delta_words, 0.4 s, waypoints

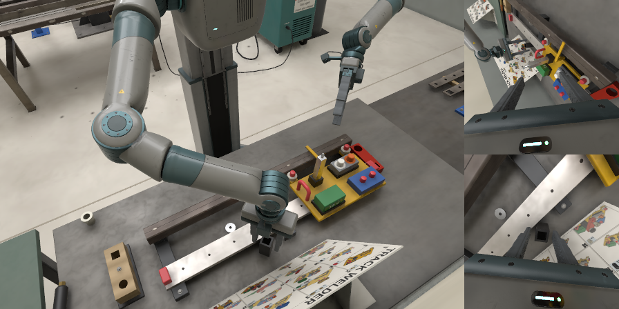R 56 774 343, -1 100 1, 91 1 -41, 55. L 296 617 675, -30 54 -78, 27 84 48, 90. Base. Camera 835, -4 76 65, 100 5 0

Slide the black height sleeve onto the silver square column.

R down 8 tipaway 0 L right 0 B500500500
